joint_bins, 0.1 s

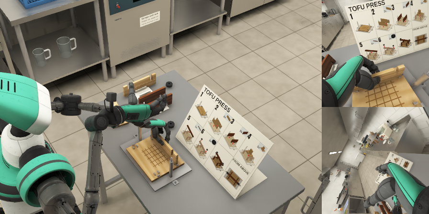R joints 19 101 46 124 -96 64 -37, 443 -255 546, 74 67 -4, 64 -72 -26, 96, tips 15 -12 123, 21 106 124, 4 106 125, -13 107 122, -28 104 102. L joints 71 6 -62 83 31 -72 77, 589 -147 85, 4 -45 -89, -100 -6 -2, 6, tips 16 -36 123, 23 -57 125, 7 -58 125, -10 -43 56, -22 -42 51. Torso joints 217. Base. Camera -52 -1056 1409, 40 59 -70, 83 -56 1

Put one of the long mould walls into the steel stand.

128 128 128 128 128 128 128 255 128 128 128 128 128 128 128 128 128 128 128 128 128 128 128 128 128 128 128 128 128 128 0 127 136 131 129 124 130 128 124 130 128 128 128 128 128 128 128 128 128 128
